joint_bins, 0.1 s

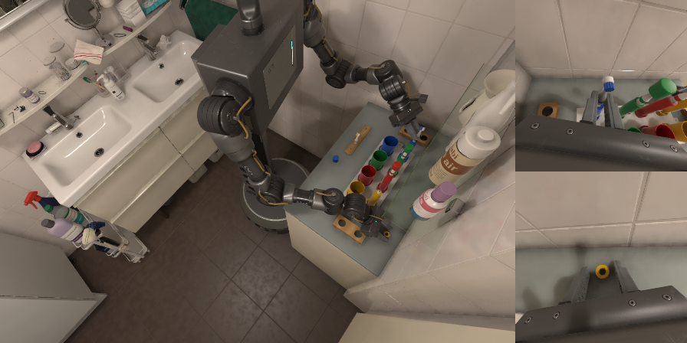R joints 15 5 -19 79 6 -47 14, 649 -204 17, 72 2 -70, 3 -100 0, 45. L joints 21 14 -11 106 -55 -57 52, 611 154 186, 71 -34 -62, -44 -90 -1, 13. Torso joints 883. Base. Camera 470 -590 1093, -34 34 -88, 87 47 -16

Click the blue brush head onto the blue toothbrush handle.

128 128 128 128 128 128 128 104 125 128 126 125 138 131 119 0 128 128 128 128
